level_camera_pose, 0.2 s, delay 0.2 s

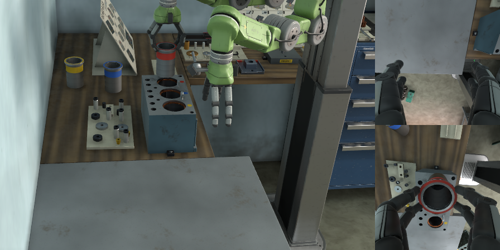R -32 737 1793, 0 100 1, 97 -1 26, 64, tips 19 -40 147, 18 40 146, -18 39 146, -18 -38 146. L 124 726 1324, 0 100 0, -15 0 99, 126, tips 18 74 147, 18 -74 147, -18 -74 147, -18 74 147. Base. Camera 1017, 3 51 86, 100 -6 0
R492684698500600501597499526064t500500500i500500500m500500500r500500500 L531682581500600500485500599126t500500500i500500500m500500500r500500500 B500500500

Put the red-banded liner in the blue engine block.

R495686690500600500597500526049t500517497i500474495m500474494r500525495 L531681581500600500485500599126
